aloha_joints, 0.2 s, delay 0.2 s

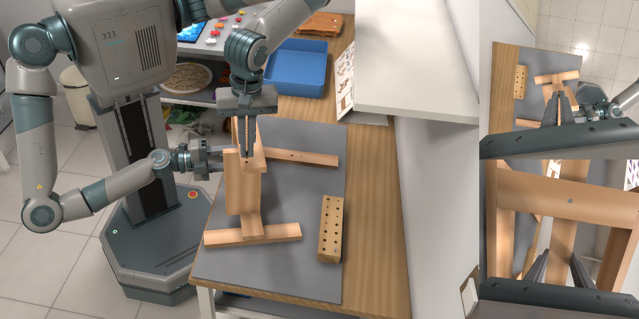R joints 31 24 -85 120 136 27 -19, 429 182 958, 47 88 1, -6 2 100, 50. L joints 117 27 -108 107 -70 76 47, 568 87 1144, 5 -3 -100, -46 -89 0, 6. Torso joints 772. Base. Camera 1152 -303 1818, -60 38 -71, 54 84 -1
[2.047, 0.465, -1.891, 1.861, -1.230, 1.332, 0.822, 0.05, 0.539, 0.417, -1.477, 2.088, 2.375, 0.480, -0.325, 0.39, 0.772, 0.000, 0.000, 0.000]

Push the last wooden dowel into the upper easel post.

[2.020, 0.466, -1.905, 1.877, -1.269, 1.301, 0.840, 0.00, 0.537, 0.418, -1.476, 2.085, 2.356, 0.474, -0.335, 0.31, 0.772, 0.000, 0.000, 0.000]
